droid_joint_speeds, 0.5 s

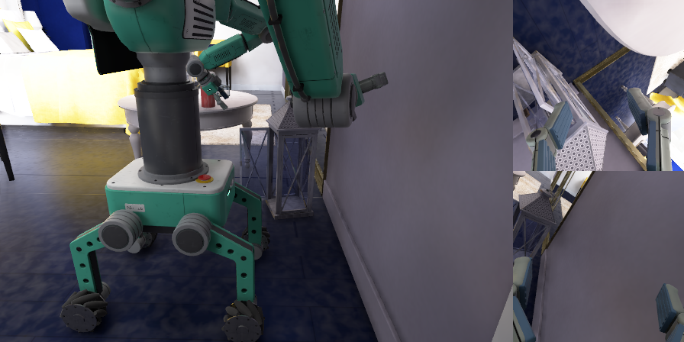R joints 110 55 26 120 65 -42 -19, 429 -178 651, 32 95 -7, 87 -26 42, 116. L joints 81 50 -40 134 -35 105 -21, 45 626 493, 50 46 -74, -6 87 49, 61. Torso joints 15. Base. Camera 301 -839 741, -7 93 -37, 100 8 1

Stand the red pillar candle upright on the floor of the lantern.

[0.00, 0.00, 0.00, 0.00, 0.00, 0.00, 0.00, 0.00, 0.45, 0.05, -0.77, 0.07, -0.17, -0.02, 1.18, 0.16, 0.001, 0.000, 0.000, 0.000]
